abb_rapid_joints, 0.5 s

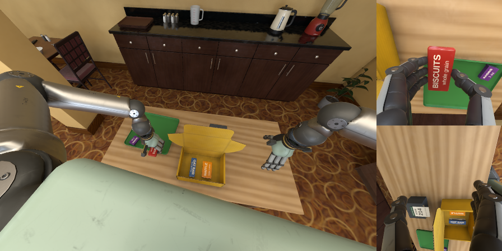R joints 87 63 -98 125 -77 -13 -35, 440 -282 238, 13 2 -99, -99 -10 -14, 126, tips 0 -75 145, 23 74 147, 0 74 147, -23 74 147. L joints 84 61 -119 124 -61 -22 62, 358 287 127, 2 0 -100, -6 100 0, 43, tips 0 31 145, 23 -29 146, 0 -29 147, -23 -29 147. Torso joints 867. Base. Head 16 56. Camera 122 19 801, 54 15 -83, 27 -96 0
T_ROB_R: MoveAbsJ [87.3,62.5,-98.0,125.0,-77.4,-13.4,-34.6], vmax, fine, tool0;
T_ROB_R: g_MoveTo 126.1;
T_ROB_R: Set_thumb [0.0,-75.3,145.1];
T_ROB_R: Set_index [23.0,73.6,146.7];
T_ROB_R: Set_middle [0.0,73.6,146.7];
T_ROB_R: Set_ring [-23.0,73.6,146.7];
T_ROB_L: MoveAbsJ [84.3,60.6,-119.2,124.4,-61.3,-22.1,62.4], vmax, fine, tool0;
T_ROB_L: g_MoveTo 42.6;
T_ROB_L: Set_thumb [0.0,31.4,144.7];
T_ROB_L: Set_index [23.0,-28.9,146.4];
T_ROB_L: Set_middle [0.0,-28.9,146.6];
T_ROB_L: Set_ring [-23.0,-28.5,146.8];
Set_torso [866.6];
Set_base [0.0,0.0,0.0];
Set_head [15.5,56.1];

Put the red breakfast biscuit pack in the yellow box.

T_ROB_R: MoveAbsJ [87.2,62.6,-98.1,125.0,-77.3,-13.5,-34.7], vmax, fine, tool0;
T_ROB_L: MoveAbsJ [83.6,36.0,-115.7,131.3,-70.3,-24.5,96.3], vmax, fine, tool0;
T_ROB_L: g_MoveTo 27.8;
T_ROB_L: Set_thumb [0.0,11.3,139.0];
T_ROB_L: Set_index [23.0,-18.2,143.6];
T_ROB_L: Set_middle [0.0,-19.5,144.6];
T_ROB_L: Set_ring [-23.0,-16.7,143.9];
Set_torso [867.5];
Set_base [0.1,0.0,0.0];
